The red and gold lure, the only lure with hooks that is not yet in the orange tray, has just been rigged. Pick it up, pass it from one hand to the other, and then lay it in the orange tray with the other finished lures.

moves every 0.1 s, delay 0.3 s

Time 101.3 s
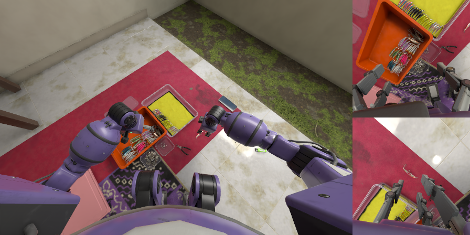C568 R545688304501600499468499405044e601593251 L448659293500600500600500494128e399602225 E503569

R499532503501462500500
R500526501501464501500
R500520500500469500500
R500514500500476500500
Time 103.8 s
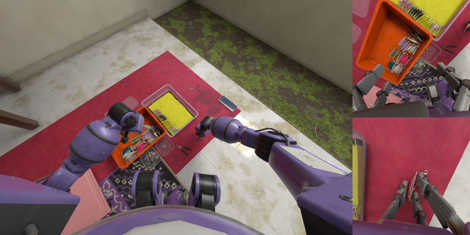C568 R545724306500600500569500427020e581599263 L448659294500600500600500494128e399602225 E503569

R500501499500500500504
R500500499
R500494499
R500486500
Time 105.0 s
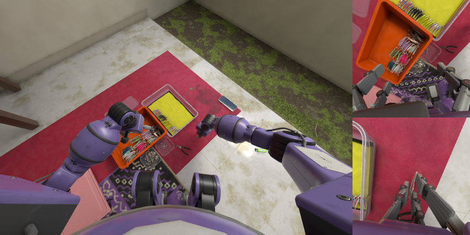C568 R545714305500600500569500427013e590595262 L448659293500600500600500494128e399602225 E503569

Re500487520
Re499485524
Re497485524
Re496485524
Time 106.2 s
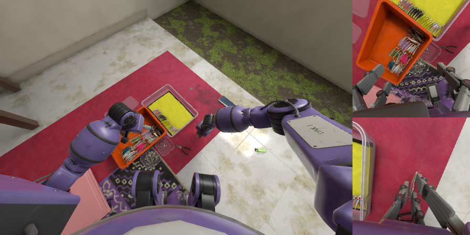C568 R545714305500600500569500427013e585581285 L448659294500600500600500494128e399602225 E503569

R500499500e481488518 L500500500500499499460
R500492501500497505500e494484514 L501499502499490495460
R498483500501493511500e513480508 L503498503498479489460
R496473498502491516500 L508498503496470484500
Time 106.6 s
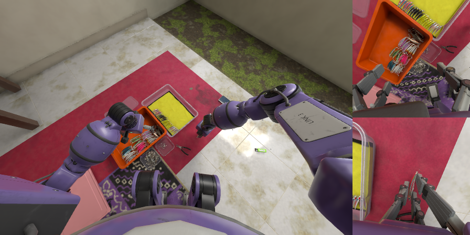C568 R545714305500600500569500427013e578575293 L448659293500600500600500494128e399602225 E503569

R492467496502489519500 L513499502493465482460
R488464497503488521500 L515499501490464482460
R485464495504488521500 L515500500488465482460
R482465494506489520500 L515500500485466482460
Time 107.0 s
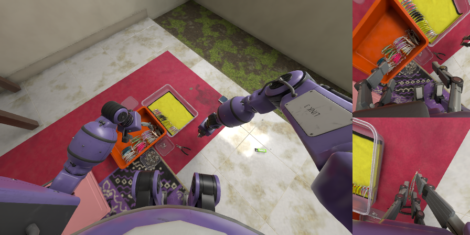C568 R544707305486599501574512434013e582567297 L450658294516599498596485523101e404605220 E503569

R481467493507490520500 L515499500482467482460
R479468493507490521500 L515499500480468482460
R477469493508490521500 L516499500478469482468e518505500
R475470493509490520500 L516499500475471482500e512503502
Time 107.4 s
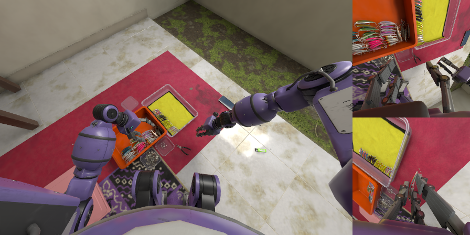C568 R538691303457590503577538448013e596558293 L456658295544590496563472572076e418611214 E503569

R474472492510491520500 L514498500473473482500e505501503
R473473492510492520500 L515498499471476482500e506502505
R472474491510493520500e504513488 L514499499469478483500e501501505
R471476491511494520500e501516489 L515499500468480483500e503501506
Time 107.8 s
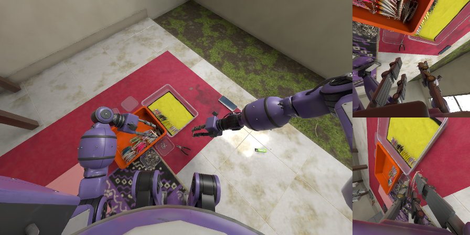C568 R529679300435576504569562463013e605556286 L462657295566575495521487597043e428613214 E503569

R470477492512494520500 L514499500466482483500e504501507
R469479492512495520500 L515499499465484482500e502501508
R468481493512496520500 L514499499464487483500e503502510
R471485494512497520500 L513498500463491483500e499501513
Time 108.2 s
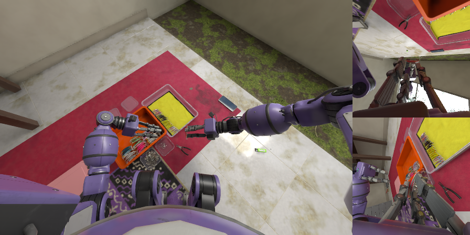C568 R517667296415552505551584482013e607561281 L469657294585552494488531594026e429614216 E503569

R475488495512498519500 L512498500463493483500e499501514
R480493497511499517500 L509499499468496485500e496500512
R486497499508500513500 L509499499475498489500e497500509
R493499499505500507500 L513499499485499494500e503501504
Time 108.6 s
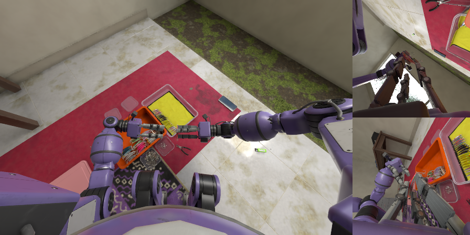C568 R502658293402520505520598504013e603572277 L476656294598520493487583554026e430614221 E503569

L519499499
L520500499
R500500501 L517501499
L511500499
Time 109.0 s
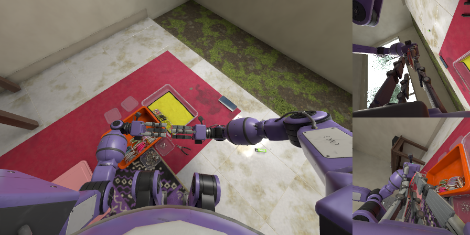C568 R496656292400500506501599517013e596582274 L481655294600500494501598518026e430615224 E503569

L507500499500500500481
hold
L501501500
hold
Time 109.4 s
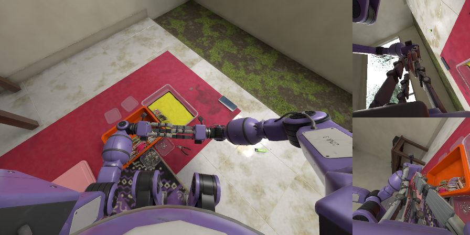C568 R496656292400500506501598518013e596582274 L488655293600500494501598518026e434615223 E503569

L500500500
hold
hold
hold
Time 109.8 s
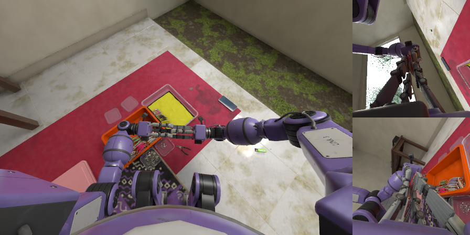C568 R496656292400500506501598518013e596582274 L489656293600500494501598517013e434615223 E503569

R500500500499500500523
hold
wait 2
R500501499500500500500
L500498501
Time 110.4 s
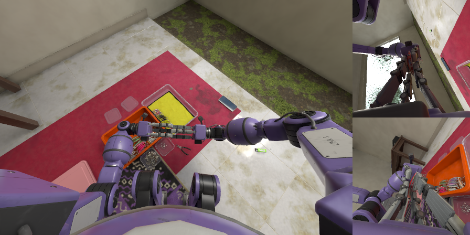C568 R496656292400500506501598517013e596582274 L489656293600500494501599517012e434615223 E503569

R504502499 L495499501
R511501500 L484499501
R520501499 L470501501502500503500
R526501499 L456503500505500510504
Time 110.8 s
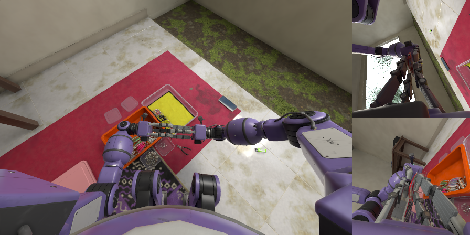C568 R496655292400499506500598518034e596582274 L489656293600500494501598517012e434615223 E503569

R528501499 L446505500507501516500
R525500498 L442508499509502521500
R520500499 L441510499511502523500
R514500499 L439512499511503524500
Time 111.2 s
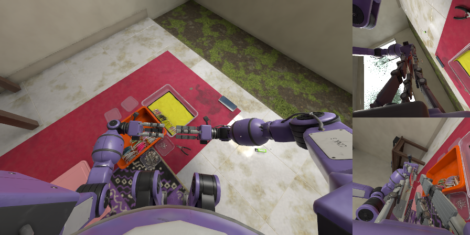C568 R505656292400500506501598517036e600580272 L473656294599511494491597522012e427614223 E503569

R509500500e502497501 L440514498510504524500
Re500498502 L441517498510505525500
L441519498510506525500
L442522498509507524500
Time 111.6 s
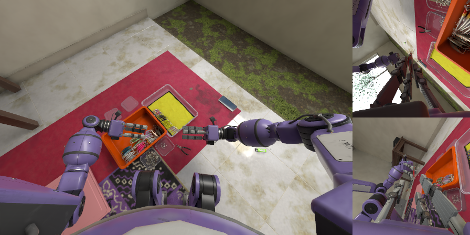C568 R513656291400500506501598517036e603579270 L447661293589545495460584538012e410608219 E503569

L444527498508507524500
L446532497507507525500
L450537497507508526500
L457543497506509525500
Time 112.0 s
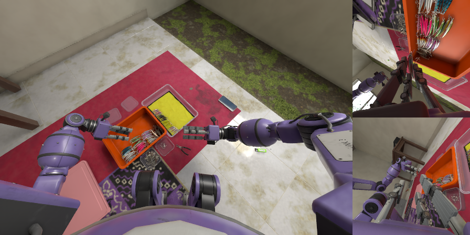C568 R513656291400500506501598517036e603578271 L421670293567574496439558554012e398601216 E503569

L465546498505509525500
L476544499504509526500
L487538499504508524500
L495530500503507519500
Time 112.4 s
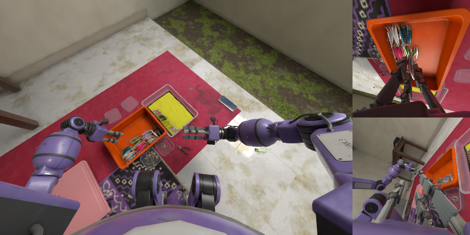C568 R513656291400500506501598517036e603578271 L403685292539592497431531565012e393597216 E503569

L499519500502505513500
L501509500
L502502500500501502500
L501500500
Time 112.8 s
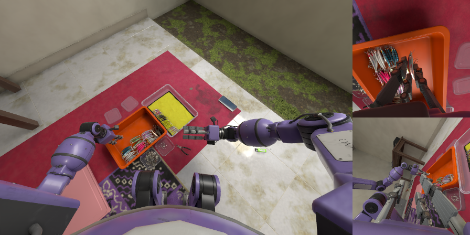C568 R513656291400500506501598517036e603578271 L395702291503600500434502576012e397600217 E503569

hold
L501505499
L501515498
L501525498
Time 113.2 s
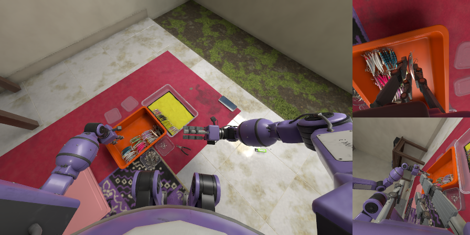C568 R513656291400500506501598517036e603578271 L395703292500600500436500577012e398601217 E503569

L501532498
L502532498
L501526499
L500518499
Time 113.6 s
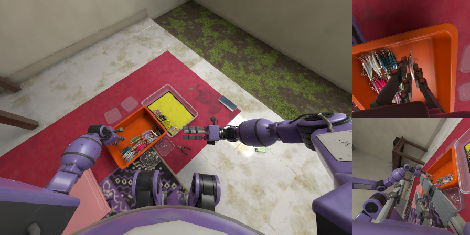C568 R513656291400500506501598517036e603578271 L395711291500600500436500576012e400603220 E503569

L500511499
L500506500
L500503501
L500501500
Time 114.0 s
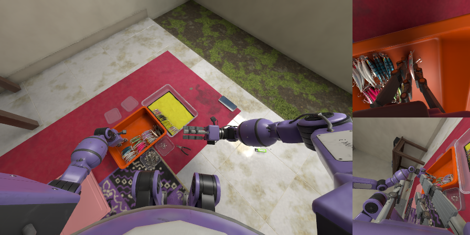C568 R513656291400500506501598517036e603578271 L395722290500600500436500576012e406606226 E503569

hold
hold
L500500500500500500520
hold
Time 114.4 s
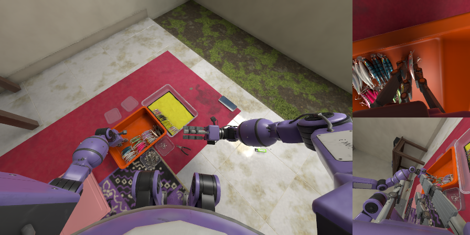C568 R513656291400500506501598517036e603578271 L396723290500600500436500577012e407606227 E503569

hold
hold
hold
hold
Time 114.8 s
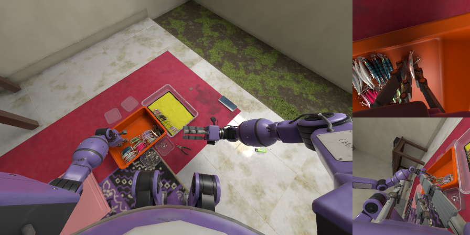C568 R513656291400500506501598517036e603578271 L396723290500600500436500577018e406606227 E503569

L500495500
L500486500
L499472500
L500458500
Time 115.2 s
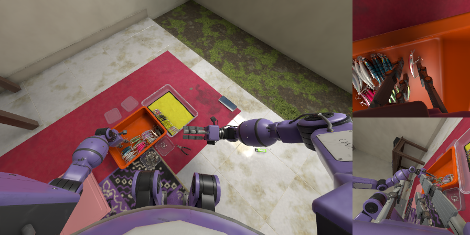C568 R513656291400500506501598517036e603578271 L396722290500600500436500577032e406606227 E503569

L500449500e479485476
L500447500e478484479
L500450500e481485484
L500459500
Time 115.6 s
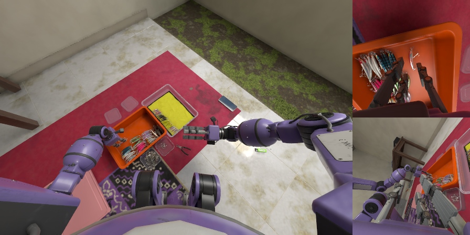C568 R513656291400500506501598517036e603578271 L396708290499600500436499577032e402604219 E503569

L500472500
L500487500
hold
hold
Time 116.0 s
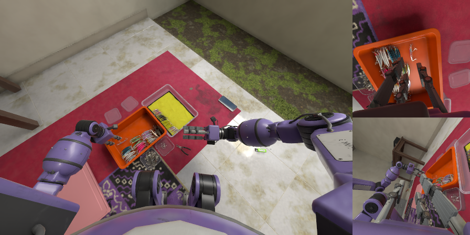C568 R513656291400500506501598517036e603578271 L395688290499600501436499577032e394597211 E503569

hold
hold
hold
hold
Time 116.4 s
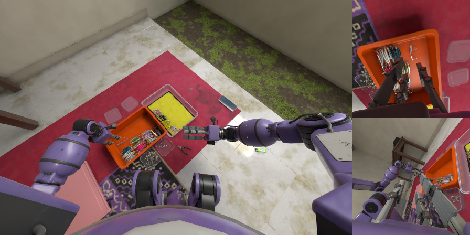C568 R513656291400500506501598517036e603578271 L395686290500600500436500577032e393596211 E503569

hold
hold
hold
hold
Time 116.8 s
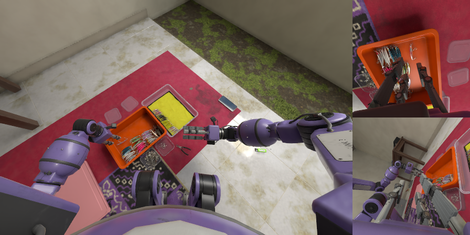C568 R513656291400500506501598517036e603578271 L395686290500600500436500577032e393596211 E503569

done
